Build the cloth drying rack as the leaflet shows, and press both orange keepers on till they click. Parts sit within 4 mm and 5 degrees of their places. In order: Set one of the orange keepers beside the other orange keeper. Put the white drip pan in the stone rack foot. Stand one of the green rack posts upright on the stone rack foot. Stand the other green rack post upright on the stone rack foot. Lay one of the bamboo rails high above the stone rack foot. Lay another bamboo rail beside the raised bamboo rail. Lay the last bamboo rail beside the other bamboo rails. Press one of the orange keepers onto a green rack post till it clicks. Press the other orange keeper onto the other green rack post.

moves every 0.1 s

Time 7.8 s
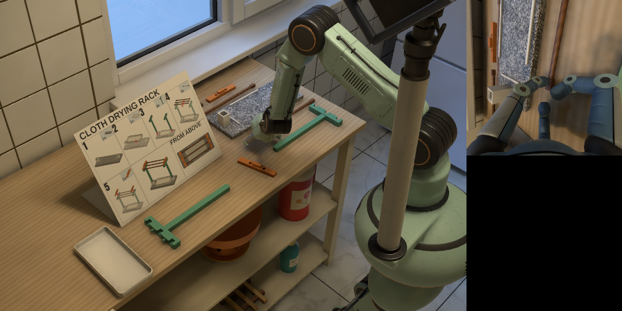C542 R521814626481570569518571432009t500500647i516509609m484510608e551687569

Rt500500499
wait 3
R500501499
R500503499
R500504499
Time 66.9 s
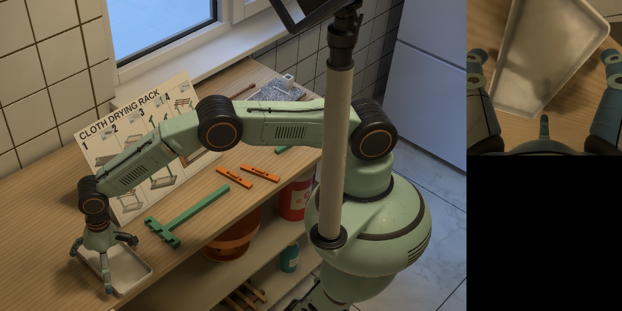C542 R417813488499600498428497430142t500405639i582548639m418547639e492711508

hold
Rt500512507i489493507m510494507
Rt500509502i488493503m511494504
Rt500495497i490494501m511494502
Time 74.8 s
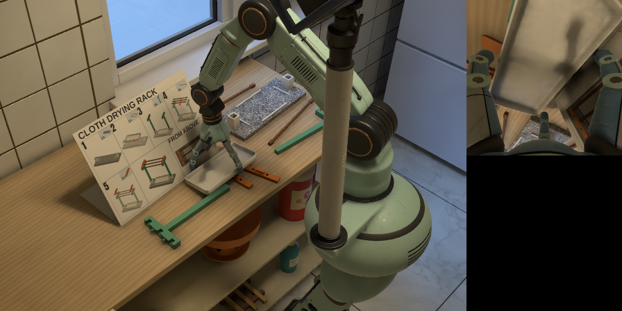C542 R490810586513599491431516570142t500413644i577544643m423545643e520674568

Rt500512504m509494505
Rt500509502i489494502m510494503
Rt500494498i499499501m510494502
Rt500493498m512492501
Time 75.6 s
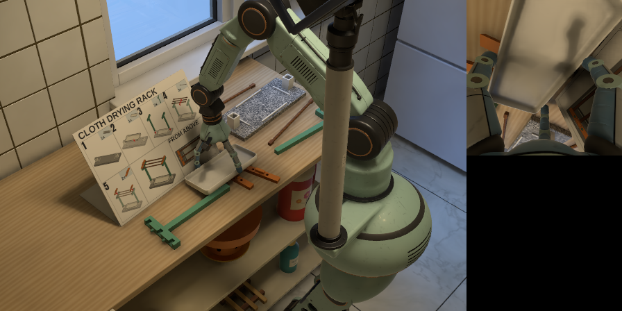C542 R491810586514599491431516571133t500416645i559537648m441537648e520674568

Rt500521507i479485502m521486502
Rt500524507i485484501m514485501
Rt500522506i493485500m510483500
Rm508483500
Ri494484500m507482500
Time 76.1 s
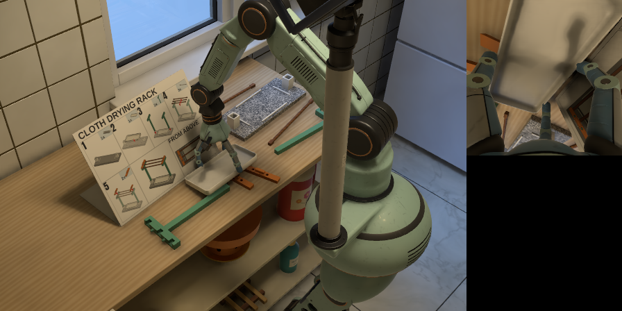C542 R491810586514599491431516571124t500415645i552535648m448536649e520674568

Ri494483500m506481500
hold
Ri486487501m514488501
hold
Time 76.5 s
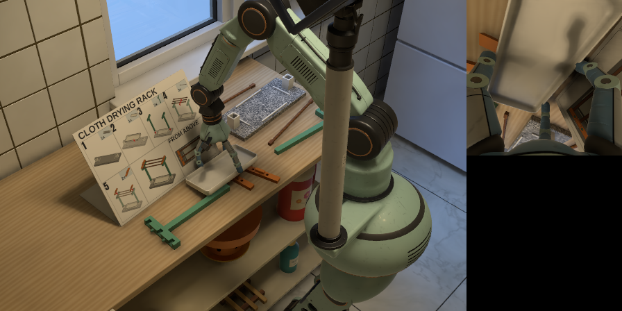C542 R491810586514599491431516571124t500413644i551534648m448534649e520674568

hold
R500499500
R500496501i491485500m507487500
R502489503i494485500m505486500
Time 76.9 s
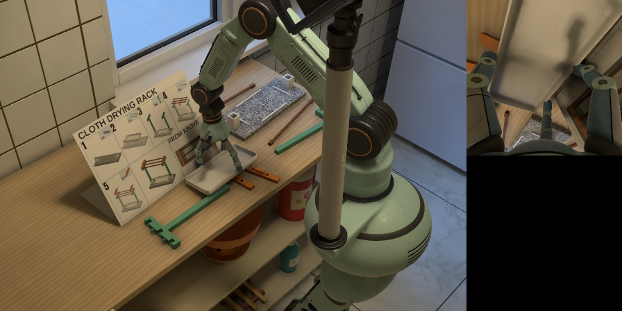C542 R491809586514599491431516571118t500414645i546535649m454535649e520674568

R505482508501500500500
R511478517502499502500i496485500m504485500
R518479526502499503500
R526479538502499504500i497484500m504484500
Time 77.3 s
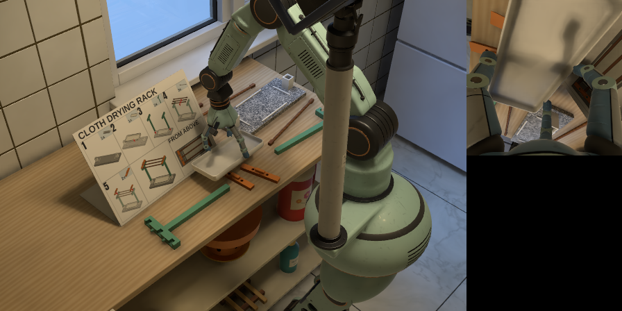C542 R497800595510599494430512570118t500414644i546534649m453535649e527667569

R531480546502498504500
R533482547503498504500i497483500m503483500
R532484546503499504500
R530486546503499504500
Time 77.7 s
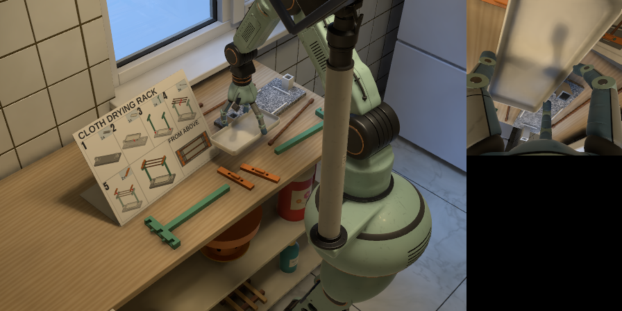C542 R510792616503600498428504569118t500413644i546534649m453534649e540662575

R529487548504499504500i498484500m502483500
R528488550504499505500
R527491551503498505500i499484500m501483500
R522496549503498503500
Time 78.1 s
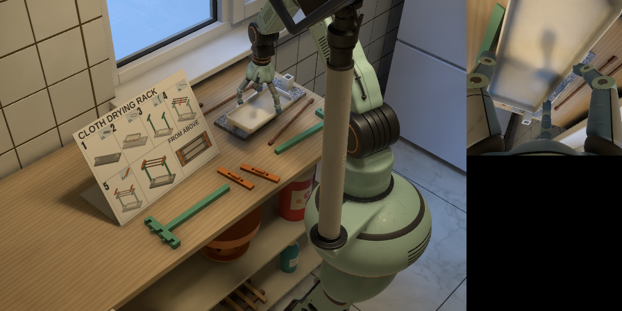C542 R521788635496600502426496567118t500413644i546534649m453534649e550662582

R516501549503499503500
R509508549503500503500t500525508i500484500m500483500
R504514549503499503500
R499520544i501484500m499482500
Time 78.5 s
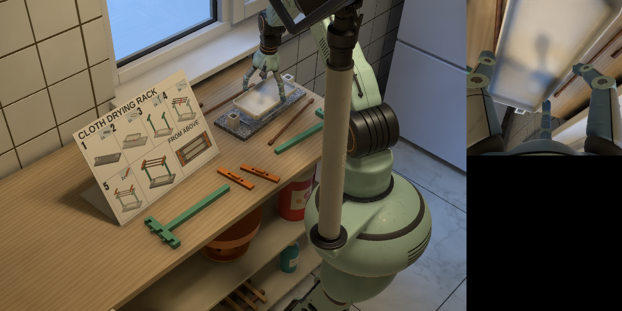C542 R525792660491599505425490566118t500412644i546533649m453533649e554672593

R496524535502500501500
R494523524502500501500
R495520514t500525508i492489500m509490500
R497513506
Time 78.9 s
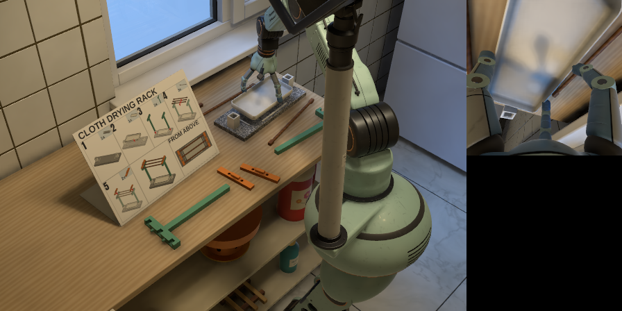C542 R524801669491599506425489565118t500412644i546533649m453532649e553684602

R499506501
R500502499
Ri492487500m508487500
hold
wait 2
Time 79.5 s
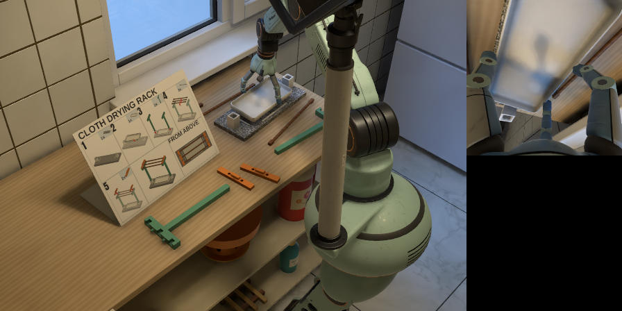C542 R523803669490599507425488565117t500413645i545534649m454534649e552685602

R499501500499500500500
R498502500498500500500
R498504500497500500500
R498505500t500523506m508486500
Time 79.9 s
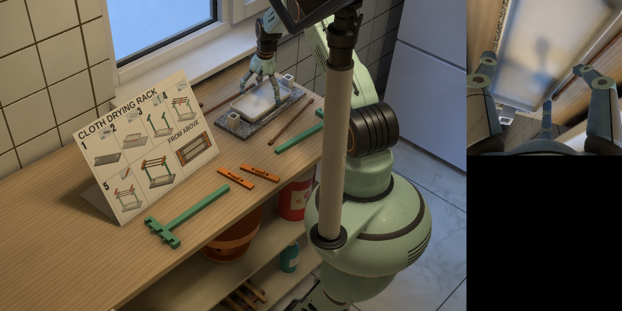C542 R523804669490599504425490566117t500413645i545534649m454534649e552687603

R500505500499500501500
R501504500
R503503500
R504502500
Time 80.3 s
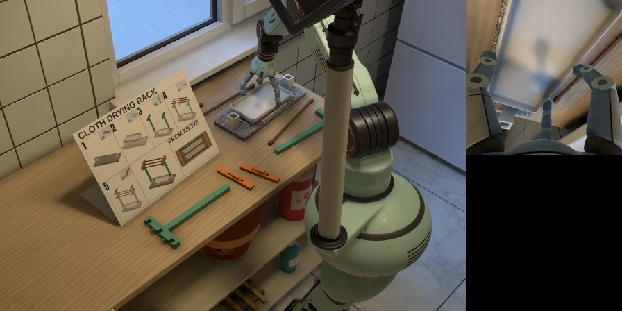C542 R523806669490599504425490566117t500414644i545534649m454534649e552689604

R504501501
R504501501499500499500i493486500m507485500
R502502500499500498500
R501503500499500497500
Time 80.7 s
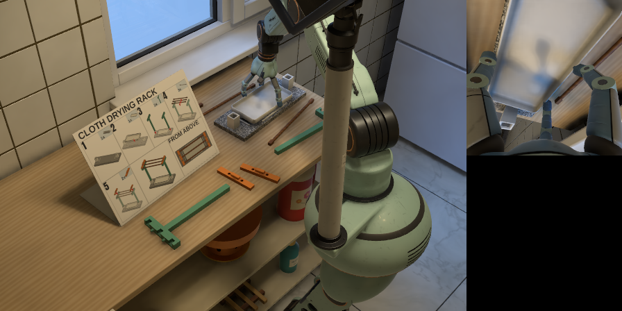C542 R524806669491600503425492566118t500414644i545534649m454535649e552689604

R500504501499500497500
R500504501499500497500
R499504501499500497500
R499504501499500497500
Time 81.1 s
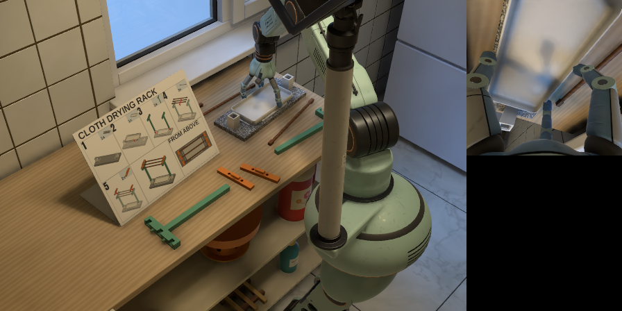C542 R524808670496600501425496566118t500414644i546534649m454535649e551692605

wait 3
Rt500511504i496493500m504494500
Rt500499500i500500501m500500501
Rt500498499i502501500m498501500
Rt500496499i504502500m496502500
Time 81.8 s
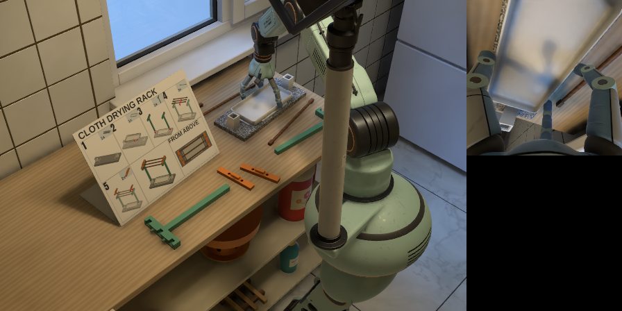C542 R524808670497600501425497567121t500411643i547535649m454536649e550693605

Rt500495499i515506500m484506500
Rt500488493i533514491m466514491
Rt500491493i532512489m467512489
Rt500496495i522507489m479507489
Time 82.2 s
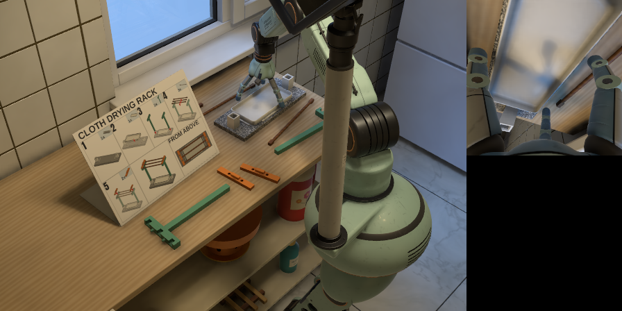C542 R524808670497600501425497566142t500403640i568544647m432545647e550693605

Rt500500499
Rt500502500m497500497
Rt500503501
hold
hold
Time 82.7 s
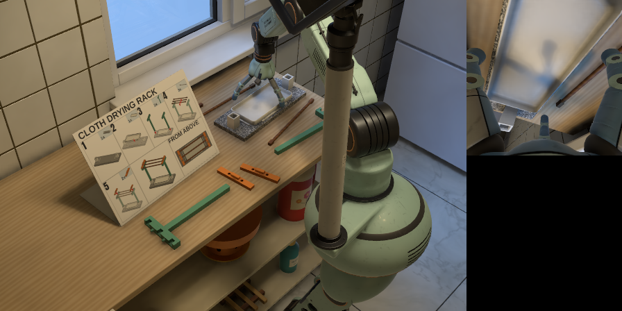C542 R524808670497600501425497566142t500404638i583548638m418548638e550693605

hold
R500499500
R500496500
R501490497
R502482493
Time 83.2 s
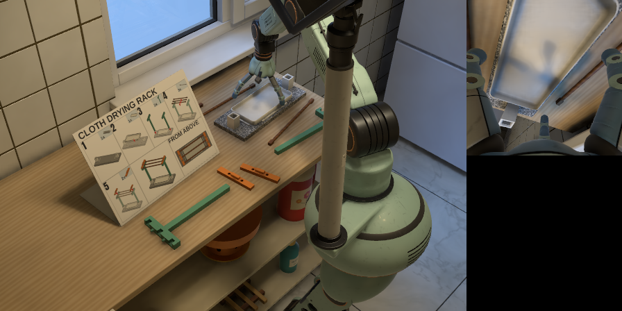C542 R524805669497600501425497566142t500404638i583548638m418548638e551691604

R503478483t500502501i497498502m502498501
R504477470t500507504i491494505m508495505
R502480458t500503501i496497502m503498502
R497484449t500507503i490494505m509494505
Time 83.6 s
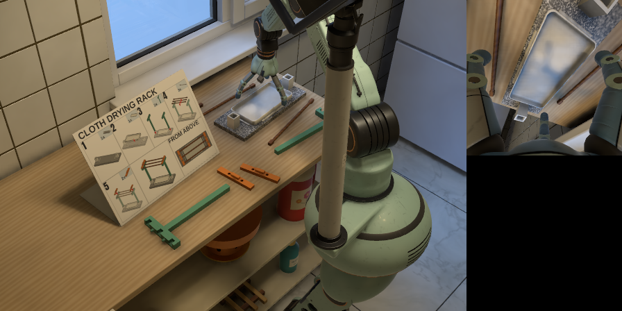C542 R525796654497600501425497566142t500408640i577544641m422545641e552677596

R491489445t500500501i500500501m499500500
R487493446t500505503i494496504m506496504
R482495446t500496498i507504496m494504497
R478496445t500496498i506504496
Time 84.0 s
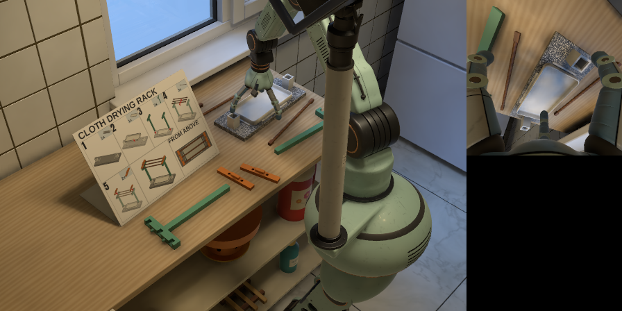C542 R519793630497600502425497566142t500410641i576543643m423544642e549664583

R475496444498498499500
R473497446497495499500
R471498448496490497500
R470498448494483494500
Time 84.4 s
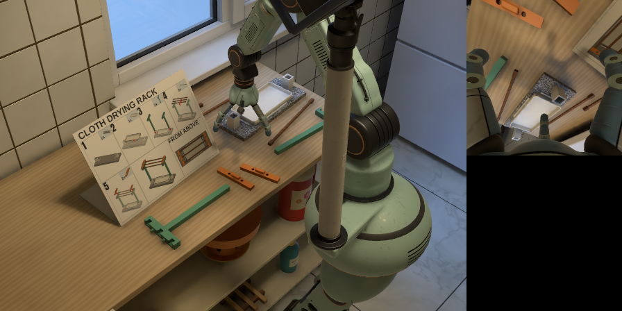C542 R507791606501600498418502557142t500406639i581547639m419547639e542659572

R470499449493478492500
R469500449493476490500
R468500449493474489500
R467500450494474488500
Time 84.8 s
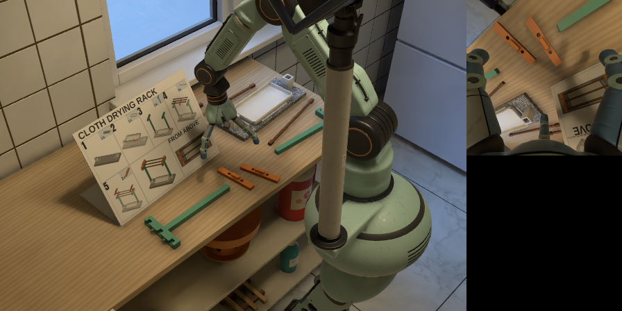C542 R494791583519598492405520522142t500406639i581547639m419547639e530661562

R467500450496475488500
R467500449498475488500
R468500449500475488500
R470501452501476489500
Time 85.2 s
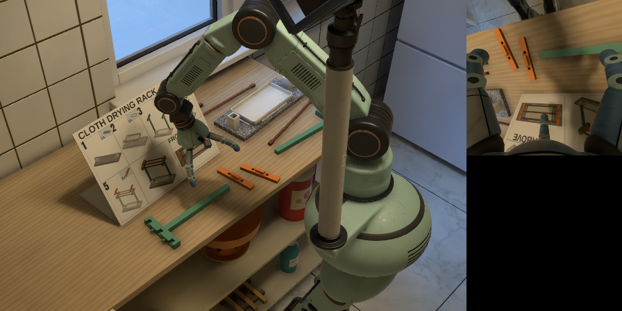C542 R480791561538592502409538486142t500406639i581547639m419547639e515668549

R470501453502477490500
R468501450503476490500
R468501449505476490500
R469501448507476490500
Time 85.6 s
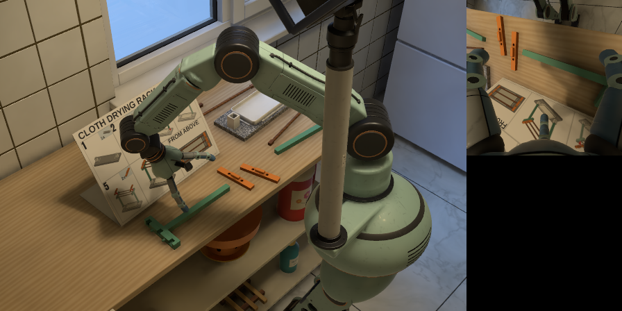C542 R467791539548584524427554458142t500406639i581547639m419547639e504679531

R472501452507478492500
R476501459507481494500
R483501471505486496500
R490501483503491498500
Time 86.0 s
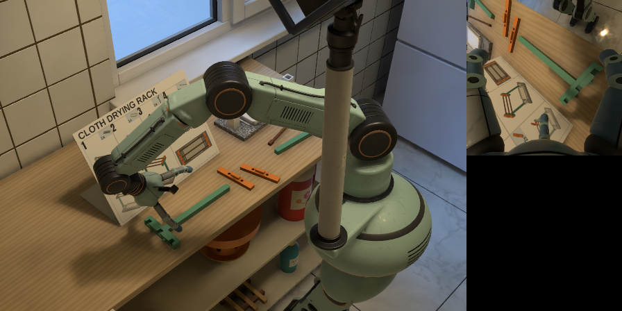C542 R458791524546577544445564447142t500406639i581547639m419547639e498692513

R495501493501496499500
hold
hold
hold
R500504500
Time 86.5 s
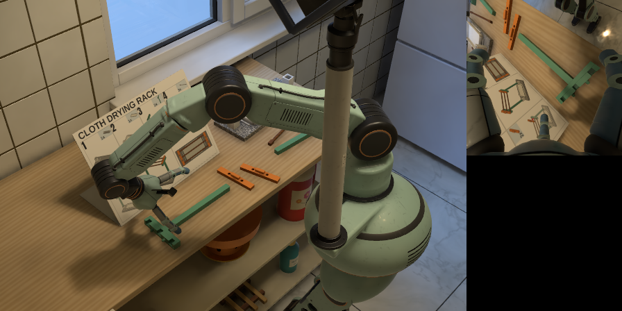C542 R457791523546577545446564446142t500406639i581547639m419547639e497693512

R500509499
R500518499
R500525499501500501500
R501529499
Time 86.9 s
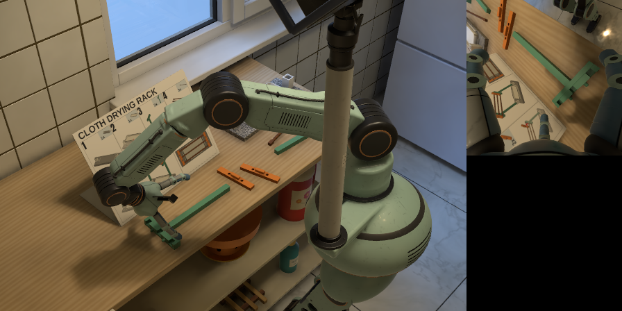C542 R457798523546576546446565446142t500406639i581547639m419547639e495698511

R501529499500501501500
R500523499
R500516500
R500509500
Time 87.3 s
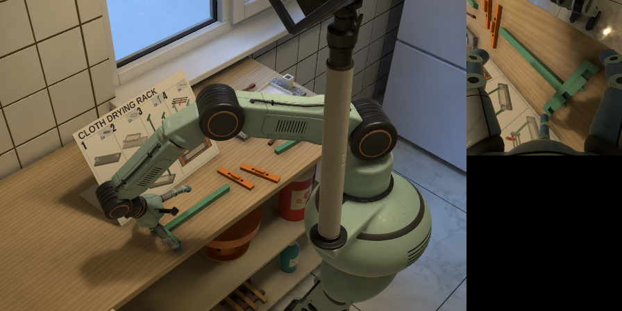C542 R457808522546577545445564447142t500406639i581547639m419547639e493705510

R500504500
hold
Rt500508505i497498503m505497504
Rt500514507i492495506m510494507
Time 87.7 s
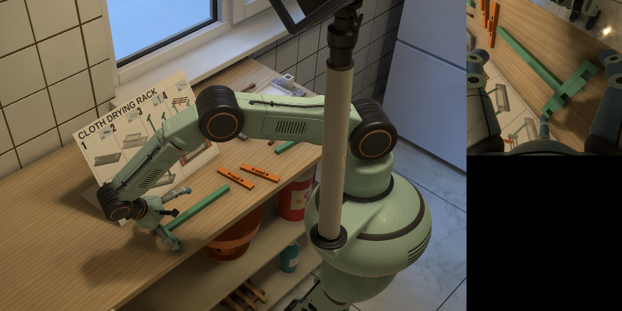C542 R457809522545577545445564447142t500407640i581547639m419547640e493706510

Ri491495507m510494507
Rt500509503i490494505m511494504
Ri501500499m498501498
Rt500503501m497502498
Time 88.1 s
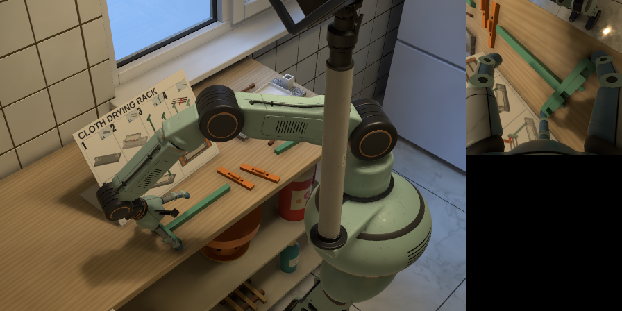C542 R457809522545577545445564447142t500421646i575542644m427541645e493706510

Rt500503500i502502499
Rt500505500i502502499m497502499
Rt500506500i501501500m500501500
Rt500502501i494497503m506497503
Rt500500499i495498503m505497503
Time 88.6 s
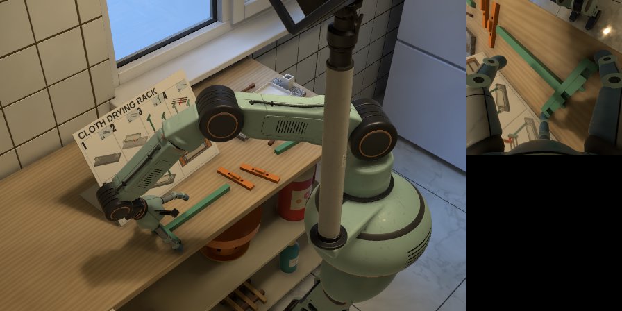C542 R457809522545577545445564447142t500427647i577544643m424544643e493706510

Rt500500499i489494503m510494503
Rt500500499i501501499m499501499
hold
hold
Rt500501501i503502499m497502499
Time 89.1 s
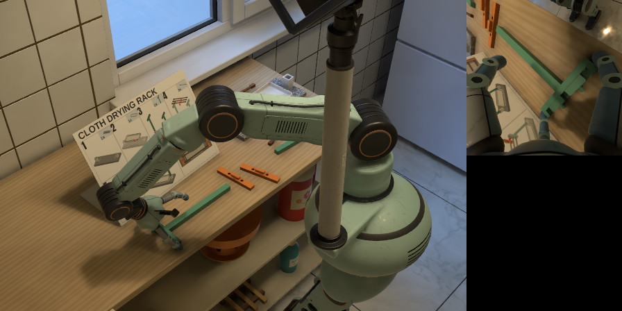C542 R457809522545577545445564447142t500427646i575543643m425543644e493706510

Rt500498501i499500500m501500500
Rt500504502i493496503m507496503
Rt500509502i486492506m514492506
Rt500511502i486492506m514492506
Rt500510501i483491507m517491507
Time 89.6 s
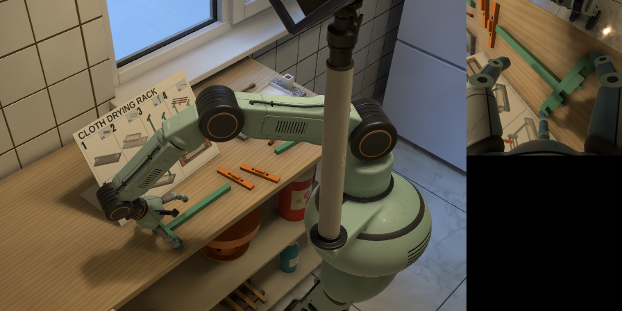C542 R457809522545577545445564447137t500434649i573539645m427539645e493706510

Rt500507500
hold
hold
hold
R500500500
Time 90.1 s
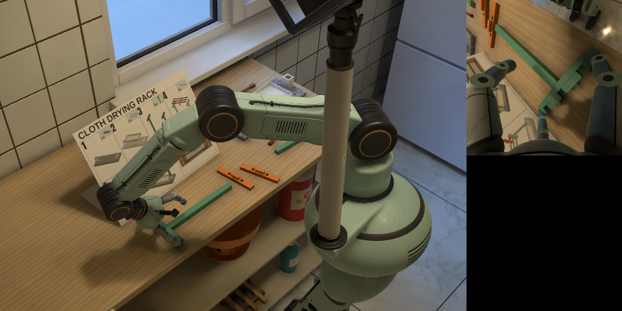C542 R457809522545577545445564447131t500441649i573536646m428535647e493706510

hold
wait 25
R501495501499500501500
R502489502497500503500
R504478504495500506500
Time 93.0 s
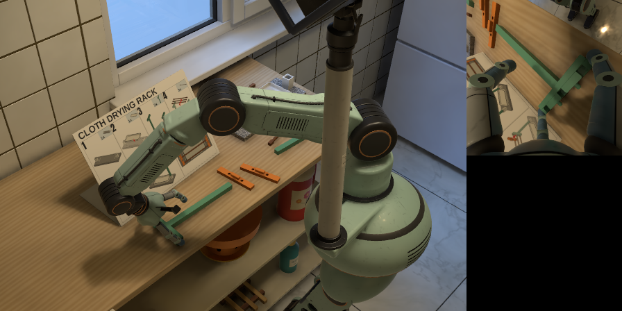C542 R458806523543580543443561445130t500441649i573536646m428535647e494702511

R507468507492500508500
R511459511490500510500
R515455514488500511500
R517457516488500511500
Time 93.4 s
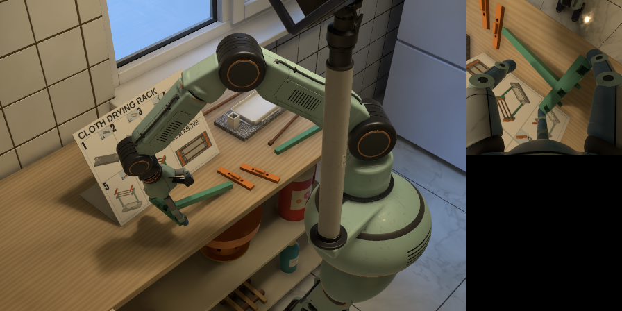C542 R463789528529591530435541436130t500441649i573536646m428535647e505677519

R519460518488500511500
R522462521489500511500
R525462524488500512500
R527466526488500512500
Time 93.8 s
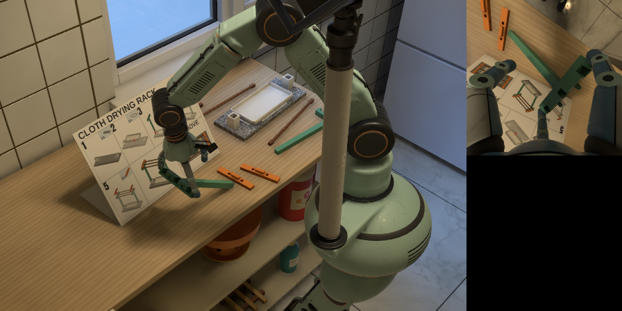C542 R472773537511599513430517431130t500441649i573536646m428535647e526655529

R528469528488500512500
R524475523488500512500
R518479518486500513500
R510483510485500514500
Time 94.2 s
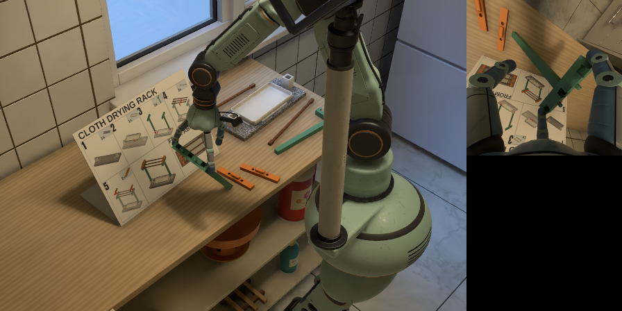C542 R481763545491599492429488430130t500441649i573535647m427535647e548643536

R504485504484500516500
R501486501483500516500
R500487500483499516500
R499488499483499517500
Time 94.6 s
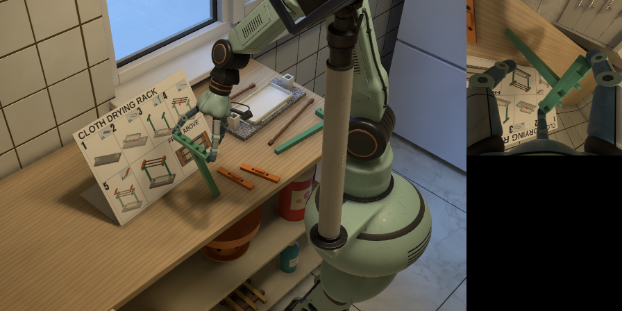C542 R481756545468589468437455437130t500441649i573535647m427535647e557640539

R499488499483500518500
R499488499484500517500
R498490499486500514500
R498493499490500510500
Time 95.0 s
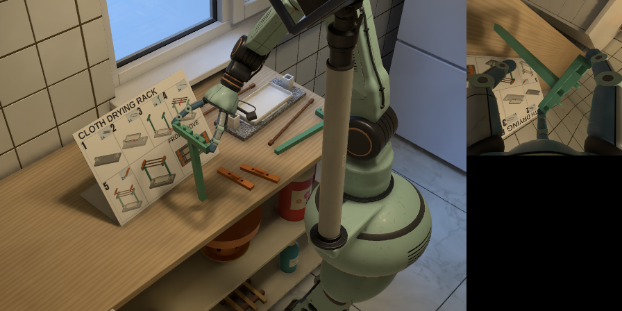C542 R480751544449570451450429451130t500441649i573535647m428535647e558641543

R499496499495500506500
hold
R501500500499500501500
R500500500
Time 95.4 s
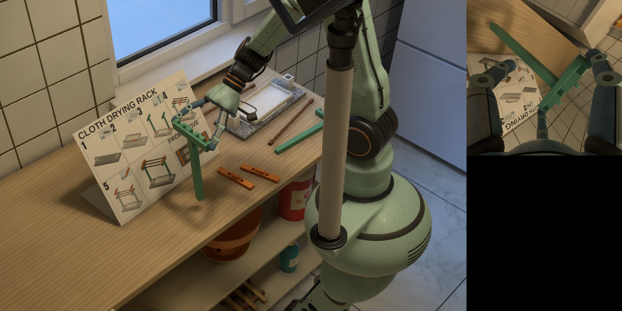C542 R479750544446567449453425453130t500441649i573535647m428535647e557641545

hold
hold
hold
hold
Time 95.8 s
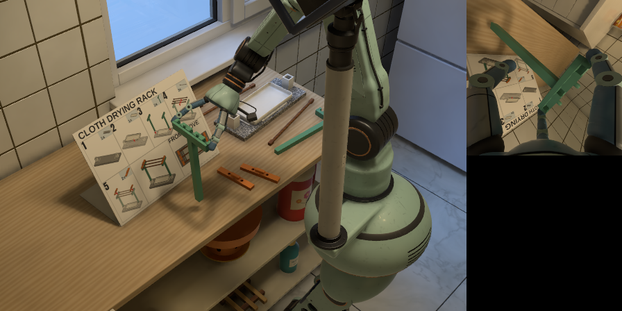C542 R479750544446567448453425453130t500441649i573535647m428535647e557641545

hold
hold
hold
hold
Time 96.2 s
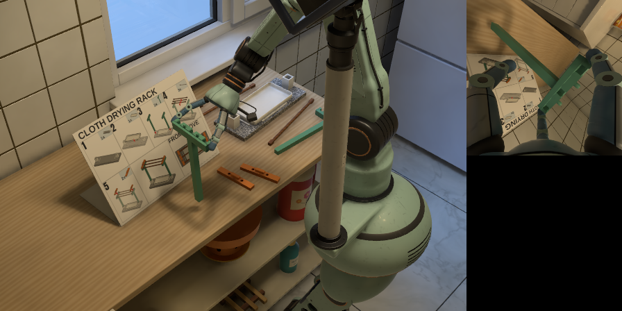C542 R479750544446567448453425453130t500441649i573535647m428535647e557641545

hold
hold
hold
hold
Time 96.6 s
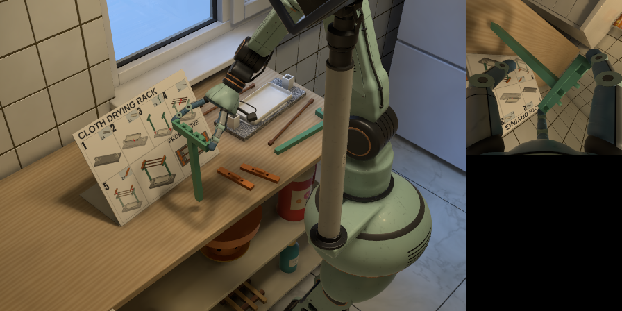C542 R479750544446567448453425453130t500441649i573535647m428535647e557641545

hold
hold
hold
hold
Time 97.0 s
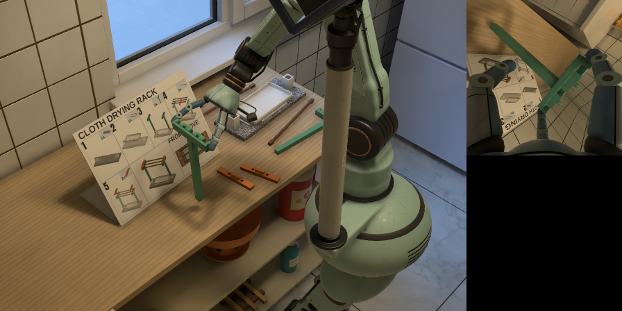C542 R479750544446567448453425453130t500441649i573535647m428535647e557641545

hold
hold
hold
hold
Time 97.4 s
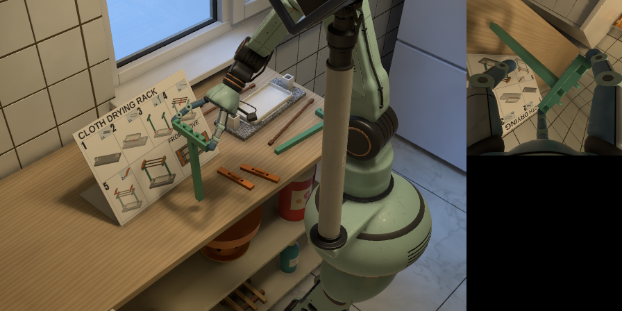C542 R479750544446567448453425453130t500441649i573535647m428535647e557641545

hold
hold
hold
hold
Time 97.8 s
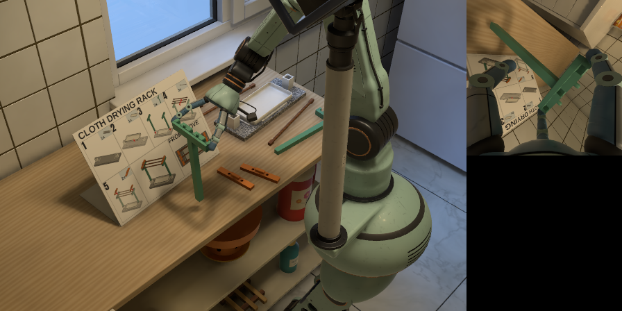C542 R479750544446567448453425453130t500441649i573535647m428535647e557641545

hold
hold
hold
hold
